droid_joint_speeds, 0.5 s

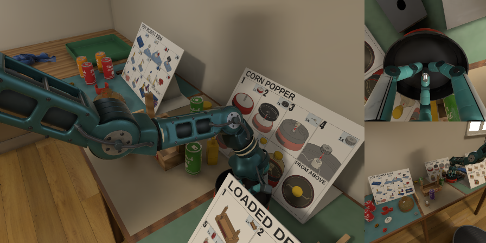R joints -1 39 43 -33 -56 -124, 627 -40 853, 0 0 -100, -73 68 0, 16, tips 0 -15 152, 13 8 151, -16 9 152. Torso joints 764. Base. Camera 275 -392 1455, 34 72 -60, 90 -44 -1

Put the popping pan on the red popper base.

[0.00, 0.01, -0.06, -0.02, 0.04, 0.03, 0.87, 0.000, -0.050, 0.028, 0.060, 0.022, 0.038, -0.068, 0.032, 0.047, 0.000, 0.000, 0.000, 0.000]
